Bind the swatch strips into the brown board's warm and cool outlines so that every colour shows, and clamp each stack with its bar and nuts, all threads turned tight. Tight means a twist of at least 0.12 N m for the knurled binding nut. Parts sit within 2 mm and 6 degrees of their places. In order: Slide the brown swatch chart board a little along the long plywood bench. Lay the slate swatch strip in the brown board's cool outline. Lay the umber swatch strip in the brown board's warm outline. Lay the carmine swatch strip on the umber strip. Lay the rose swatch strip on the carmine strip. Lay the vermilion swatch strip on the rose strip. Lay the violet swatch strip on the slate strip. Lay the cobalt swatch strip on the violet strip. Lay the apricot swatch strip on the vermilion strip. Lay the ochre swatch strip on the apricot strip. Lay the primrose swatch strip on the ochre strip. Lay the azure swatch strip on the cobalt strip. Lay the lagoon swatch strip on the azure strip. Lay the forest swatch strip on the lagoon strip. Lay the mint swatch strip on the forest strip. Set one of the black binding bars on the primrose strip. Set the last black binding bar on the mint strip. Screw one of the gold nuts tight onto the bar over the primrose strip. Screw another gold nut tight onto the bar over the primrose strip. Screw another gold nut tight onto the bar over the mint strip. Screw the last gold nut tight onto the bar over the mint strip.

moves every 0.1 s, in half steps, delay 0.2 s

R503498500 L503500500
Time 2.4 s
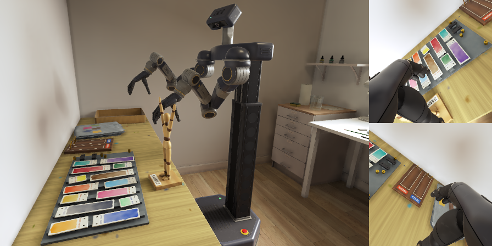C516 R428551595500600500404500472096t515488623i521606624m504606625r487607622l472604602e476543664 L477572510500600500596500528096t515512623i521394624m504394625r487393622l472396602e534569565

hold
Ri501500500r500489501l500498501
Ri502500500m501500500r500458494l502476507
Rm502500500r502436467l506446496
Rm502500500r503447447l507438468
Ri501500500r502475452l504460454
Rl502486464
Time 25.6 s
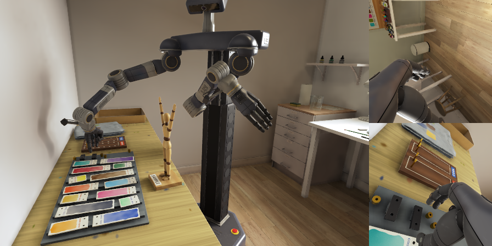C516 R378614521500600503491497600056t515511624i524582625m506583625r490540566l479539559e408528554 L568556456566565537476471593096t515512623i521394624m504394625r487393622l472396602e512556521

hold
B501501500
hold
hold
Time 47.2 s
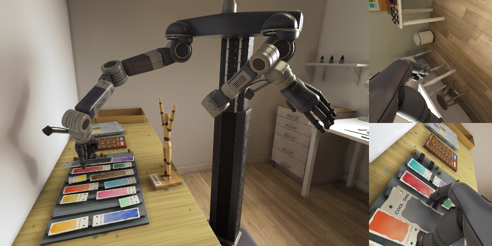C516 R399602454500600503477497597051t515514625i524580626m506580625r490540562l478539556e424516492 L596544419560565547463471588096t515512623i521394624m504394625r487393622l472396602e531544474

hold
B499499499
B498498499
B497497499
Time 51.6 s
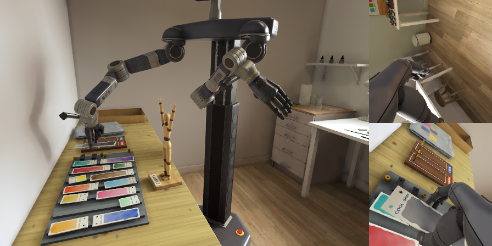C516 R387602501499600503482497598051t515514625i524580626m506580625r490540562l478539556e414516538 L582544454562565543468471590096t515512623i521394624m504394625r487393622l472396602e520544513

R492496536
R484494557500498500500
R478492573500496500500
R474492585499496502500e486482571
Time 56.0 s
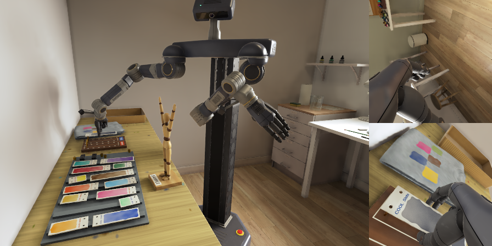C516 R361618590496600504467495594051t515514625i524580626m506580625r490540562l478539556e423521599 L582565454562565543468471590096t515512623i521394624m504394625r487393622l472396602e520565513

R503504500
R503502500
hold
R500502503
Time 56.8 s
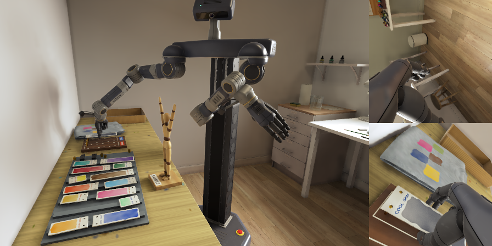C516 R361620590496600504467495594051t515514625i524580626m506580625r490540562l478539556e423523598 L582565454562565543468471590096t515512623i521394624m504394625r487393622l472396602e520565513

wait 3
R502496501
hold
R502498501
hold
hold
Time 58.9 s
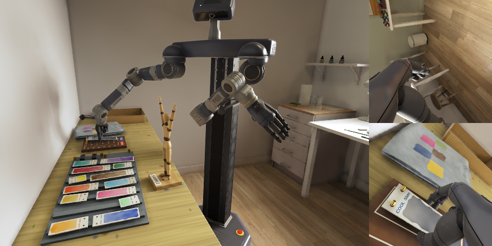C516 R361625590496600504467495594052t515513625i524580626m506580626r490540562l478540556e423527597 L582565454562565543468471590096t515512623i521394624m504394625r487393622l472396602e520565513

Rt500496500i500504500m500504500
hold
Ri500503500r500500502l501500501
R502496501l501500502
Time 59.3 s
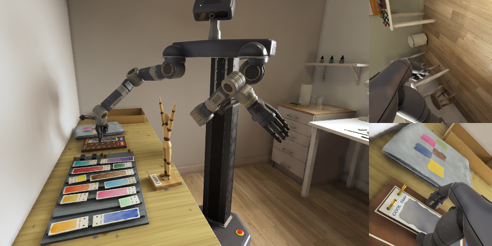C516 R361625590496600504467495594059t515510625i524584626m506584626r490540562l478539557e423527597 L583565454562565543468471590096t515512623i521394624m504394625r487393622l472396602e520565513

R502482501r500500502
R503466500t500502500i500498500m500498500r500500503l500500502e500472507
R506452495t500503500i500501500r500500502l500500501e500462510
R511448488500494500500t500504500r500500499l500501499e502460511
R523462465500476500500t500500499r500500501l501500500
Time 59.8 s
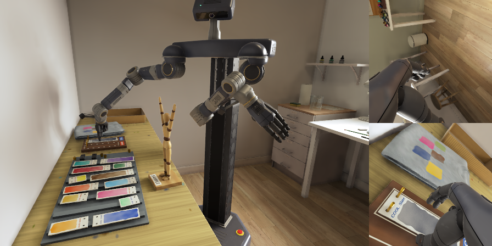C516 R361619589495600504467495594058t515511625i524584626m506583626r490540565l478539559e423522598 L582565454562565543468471590096t515512623i521394624m504394625r487393622l472396602e520565513

R536482439500456500500t500502499i500499499m500498499r500500499l501500499
R549494417500434500500t500499500i500499499m501500500r500500502l500500501
R557496406500416500500i500502499e508468516
R561498401498410499500i500498500m500501500l500500501e507470510
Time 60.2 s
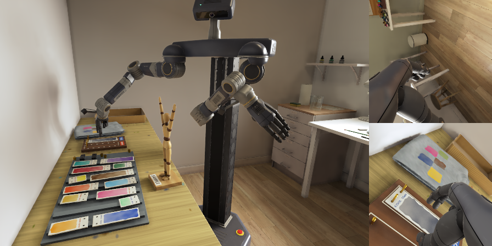C516 R366614580495600503446495584056t515512624i524584626m506582625r490540565l479539559e425515602 L583565454562565543468471590096t515512623i521394624m504394625r487393622l472396602e521565514

R561498401500410497500i500498500e505478506 L503500502
R559498400501410498500e502486501
R559500400500408500500e498488496
R559500400500408500500e493486490
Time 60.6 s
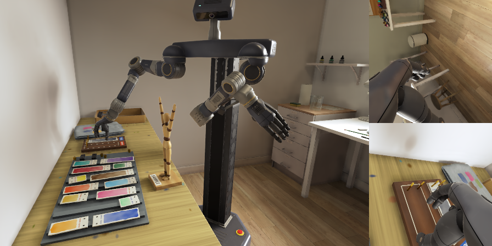C516 R380614554495600499403495522056t515511624i524583625m506582625r490540566l479539560e426510603 L583565454562565543468471590096t515512623i521394624m504394625r487393622l472396602e520565513

R559500400500410500500e489492485
R559502400500410500500e483492478
R558504401500410500500e477496467
R556506400500408500500e471498455
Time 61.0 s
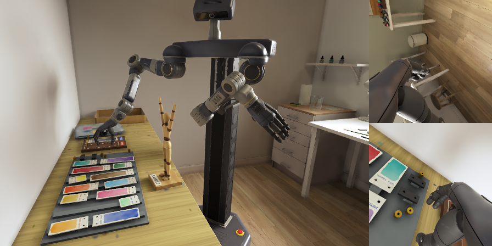C516 R391614534496600497407496462056t515511624i524583625m506582625r490540566l479539560e423508599 L583565454562565543468471590096t515512623i521394624m504394625r487393622l472396602e520565513

R555506399500408500500
R555508399500410500500
R556508397500410500500
R557506398499410502500
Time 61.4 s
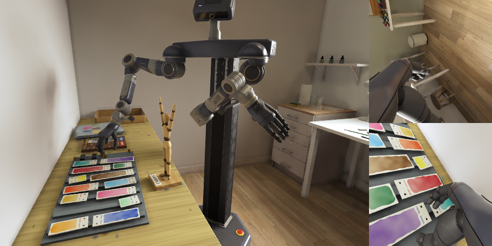C516 R403616512499600497454497411056t515511624i524583625m506582625r490540566l479539560e416507586 L582565454562565543468471590096t515512623i521394624m504394625r487393622l472396602e520565513

R556506400499412502500
R553510408500428500500
R547512420500448500500e487530415
R534518445500472500500
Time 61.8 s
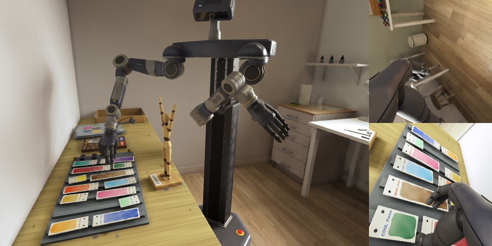C516 R416619487500600497524497403056t515511624i524583625m506582625r490540566l479539560e409510565 L582565454562565543468471590096t515512623i521394624m504394625r487393622l472396602e520565513

R520520472
R508512489
R504504498497500500500
hold
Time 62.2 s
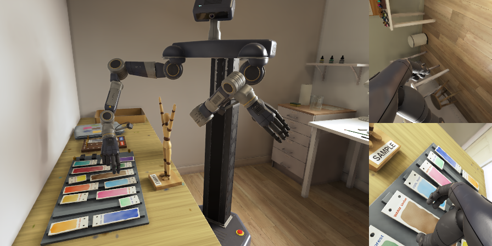C516 R421622479501600498537497407056t515511624i524583625m506582625r490540566l479539560e408515556 L583565454562565543468471590096t515512623i521394624m504394625r487393622l472396602e520566513

hold
R498508499
R497518498
R500520500
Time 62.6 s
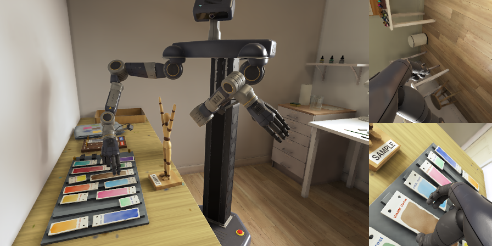C516 R420623479501600496537496407056t515511624i524583625m506582625r490540566l479539560e408517557 L583565454562565543468471590096t515512623i521394624m504394625r487393622l472396602e520566513

R502518501
R502514501
R503508500t500504500i500495500m500496500
Rt500505500m500495500
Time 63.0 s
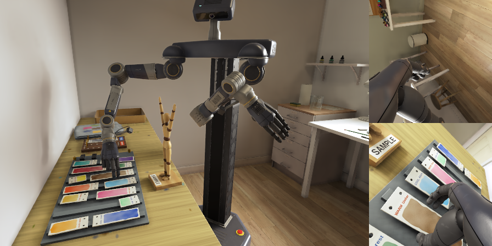C516 R420627479501600496537496407056t515511624i524583625m506582625r490540566l479539560e409521557 L582565454562565543468471590096t515512623i521394624m504394625r487393622l472396602e520566513

Ri500495500
Rt500502500i500499500m501500500
Rt500504500r500500498l500500498
Rr500500497
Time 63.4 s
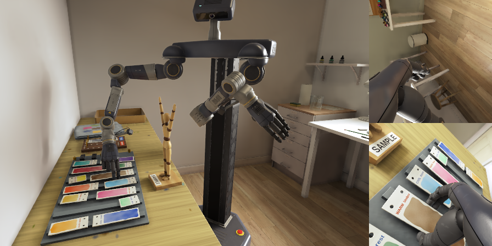C516 R420628479501600496537496407051t515513625i524579625m506579625r490540566l479539560e409521556 L583565454562565543468471590096t515512623i521394624m504394625r487393622l472396602e520566513

Ri499498500m499498500l500500497
Rr500500497
hold
hold
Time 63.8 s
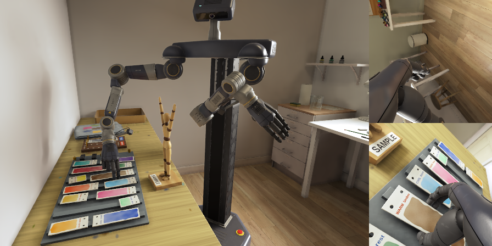C516 R420628479501600496537496407051t515514625i524580625m506580625r490540563l479539557e409521556 L583565454562565543468471590096t515512623i521394624m504394625r487393622l472396602e520566513

R502494501
R502482501
R500470503501502498500
R494460515500506500500i500498500r500501499l500501499
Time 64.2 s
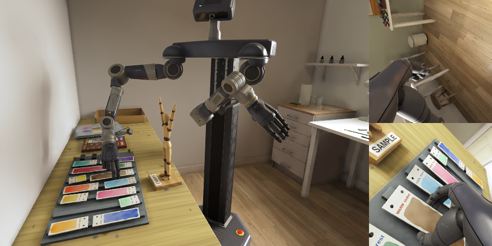C516 R420627479501600496537496407051t515514625i523580625m506580625r490540562l479539556e409520557 L582565454562565543468471590096t515512623i521394624m504394625r487393622l472396602e520566513

R484456533500514500500
R469464554500542500500
R460476570500570500500
R456484579500586500500
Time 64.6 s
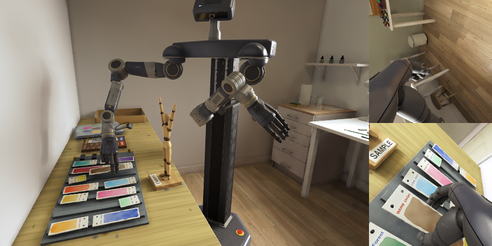C516 R417619484501600497528497404051t515514625i523580625m506580625r490541561l478540556e409511564 L583565454562565543468471590096t515512623i521394624m504394625r487393622l472396602e520566513

R454486582500594500500
R451486583500596500500
R448488583500596500500e522506562
R450490585502596501500e532538579
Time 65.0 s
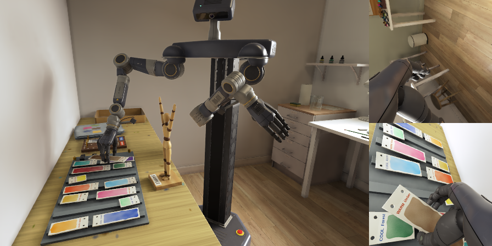C516 R407616501499600496462496407051t515514625i523580625m506580625r490541561l478540555e413507580 L583565454562565543468471590096t515512623i521394624m504394625r487393622l472396602e520566513

R451494586502594501500e536554577
R451496586500594500500e528548547
R450498585500596500500
R449498582502596501500
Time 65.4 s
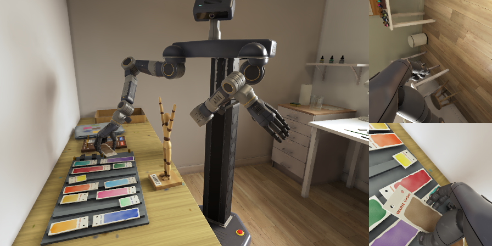C516 R396614521497600498410497456051t515514625i523580625m506580625r490541561l478540555e420515595 L583565454562565543468471590096t515512623i521394624m504394625r487393622l472396602e520565513

R449500582502596501500e504536501
R448500583502596501500e501530496
R447498582502596501500e498532489
R445498584500596500500e498532486
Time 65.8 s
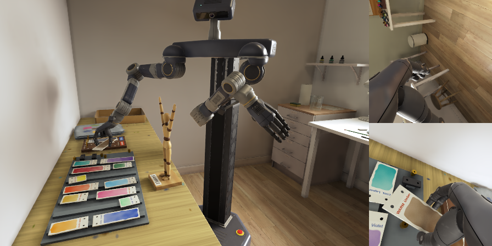C516 R383614542497600500407497536051t515514625i523580625m506580625r490541561l478540555e423523598 L583565454562565543468471590096t515512623i521394624m504394625r487393622l472396602e520565513

R448498583500594500500e498532486
R452500578502582501500e496528482
R459504569502566501500e494524481
R470510550500538500500e496516488
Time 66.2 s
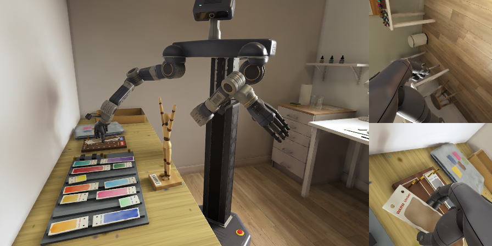C516 R374614558498600502446498584051t515514625i523580625m506580625r490541561l478540555e423529595 L583565454562565543468471590096t515512623i521394624m504394625r487393622l472396602e520565513

R482514532500512500500
R492508514
hold
hold
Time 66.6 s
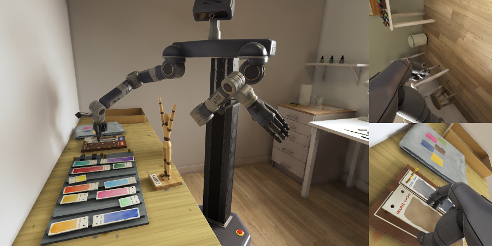C516 R368617568499600502468498595051t515514625i523580625m506580625r490541561l478540555e423532594 L582565454562565543468471590096t515512623i521394624m504394625r487393622l472396602e520565513

hold
R502500501502498497500
R502504501505498493500
R502504501
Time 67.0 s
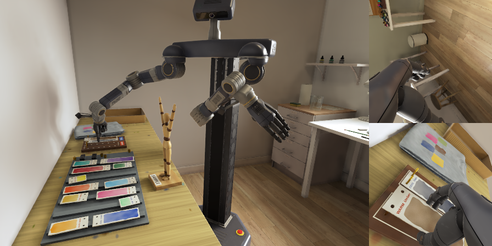C516 R368617568499600503467497594051t515514625i523580625m506580625r490541561l478540555e422532594 L583565454562565543468471590096t515512623i521394624m504394625r487393622l472396602e520565513

R503504500
R503502500
R503502500
R502500501
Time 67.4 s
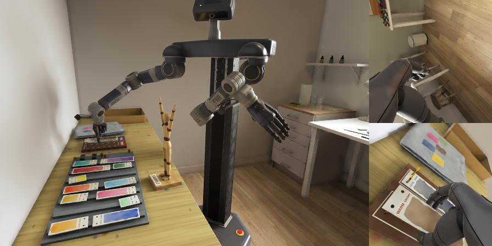C516 R368619568502600504466497594051t515514625i523580625m506580625r490541561l478540555e422533592 L582565454562565543468471590096t515512623i521394624m504394625r487393622l472396602e520565513

R500500503
R499502502
R501502498
hold
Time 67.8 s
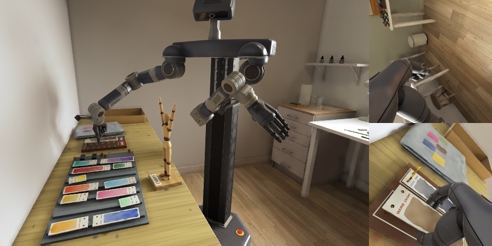C516 R367619568502600504466497594051t515514625i523580625m506580625r490541561l478540555e422533592 L583565454562565543468471590096t515512623i521394624m504394625r487393622l472396602e520565513

hold
hold
R503504502
R504510501
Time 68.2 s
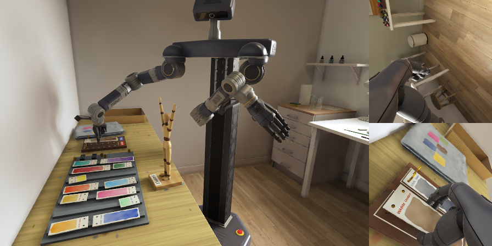C516 R367620568502600504466497594051t515514625i523580625m506580625r490541561l478540555e422533592 L583565454562565543468471590096t515512623i521394624m504394625r487393622l472396602e520565513

R503510500
R501508498
R502508501
R502506504
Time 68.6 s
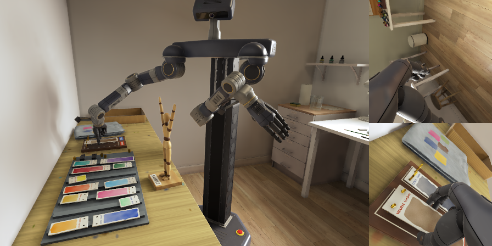C516 R367622568502600504466497594051t515514625i523580625m506580625r490541561l478540555e422535591 L582565454562565543468471590096t515512623i521394624m504394625r487393622l472396602e520565513

R503506502
R504506501
R503506500
R503506500t500503500
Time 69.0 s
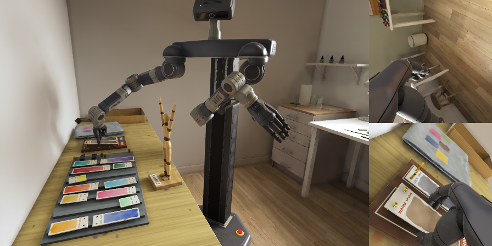C516 R368624568502600504466497594051t515514625i523580625m506580626r490541561l478540555e422536591 L583565454562565543468471590096t515512623i521394624m504394625r487393622l472396602e520565513

R503504500t500501500i500499500m500499500
R502502501t500499500i500501500m500501500
R502500501t500498500i500503500m500503500
Rt500497500i500504500m500504500
